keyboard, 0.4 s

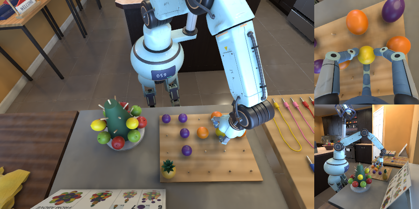R 240 613 305, -1 96 27, 68 21 -70, 39, tips 0 -28 146, 23 14 145, -24 14 146. Base. Camera 1426, -6 80 60, 100 7 0

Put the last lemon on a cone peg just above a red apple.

> a2 r22 x16 thumb 0 8 -3 index -6 -4 -5 middle 9 -4 -7
